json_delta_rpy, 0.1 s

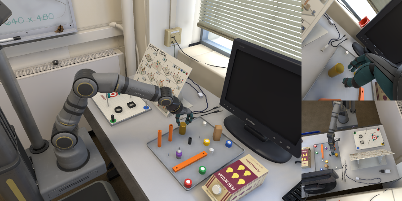R 558 -172 833, 0 1 -100, 97 -23 0, 28, tips 12 19 105, 20 60 105, 5 59 105. Base. Camera 16 -747 1541, 43 68 -60, 84 -54 -1

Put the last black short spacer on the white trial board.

{"arm": {"position": {"x": 0.2, "y": -13.3, "z": -8.4}, "rotation": {"roll": -0.2, "pitch": -0.1, "yaw": -1.1}}}
